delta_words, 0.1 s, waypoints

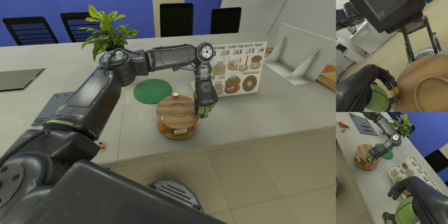R 436 165 191, 1 100 -3, -63 2 77, 36, tips 15 21 125, 23 72 125, 6 73 125, -10 40 66, -22 39 60. L 129 375 311, 1 100 -1, -17 2 99, 19, tips 15 -32 124, 24 -65 125, 6 -66 125, -10 -40 66, -21 -39 59. Base. Head 20 50. Camera 509, 0 77 64, 100 0 0

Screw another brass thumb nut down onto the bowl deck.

R near 1 tipaway 0 open 1t500500500i500500500m500500500r500500499l500500500 L left 1 down 1 cw 2 close 19t503470487i498517495m499516494r500500495l500499497 B500499500 E500498
